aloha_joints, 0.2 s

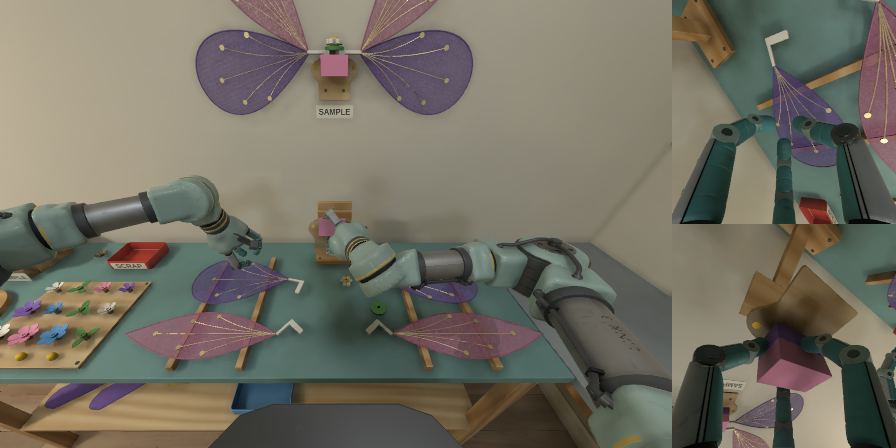R joints 82 26 -90 122 38 -96 30, 598 -2 251, 92 28 -28, -27 96 8, 44, tips 0 -28 145, 26 15 145, -29 15 146. L joints 100 50 -99 102 108 -81 79, 575 244 172, 33 -14 -93, -94 -5 -33, 24, tips 0 20 147, 17 -10 147, -17 -10 147. Torso joints 324. Base. Head 0 34. Camera 115 1 596, 82 0 -57, 0 -100 0
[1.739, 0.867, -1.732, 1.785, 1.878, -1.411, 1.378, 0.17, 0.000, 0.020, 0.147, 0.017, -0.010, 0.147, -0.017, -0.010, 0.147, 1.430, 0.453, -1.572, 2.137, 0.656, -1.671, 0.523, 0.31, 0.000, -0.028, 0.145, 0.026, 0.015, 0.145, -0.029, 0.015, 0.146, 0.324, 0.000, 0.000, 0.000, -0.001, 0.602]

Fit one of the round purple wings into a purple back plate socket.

[1.739, 0.867, -1.732, 1.785, 1.878, -1.411, 1.378, 0.17, 0.000, 0.020, 0.147, 0.017, -0.010, 0.147, -0.017, -0.010, 0.147, 1.407, 0.439, -1.615, 2.003, 0.330, -1.544, 0.497, 0.21, 0.000, -0.013, 0.139, -0.006, 0.006, 0.130, 0.003, 0.001, 0.129, 0.324, 0.000, 0.000, 0.000, 0.000, 0.602]
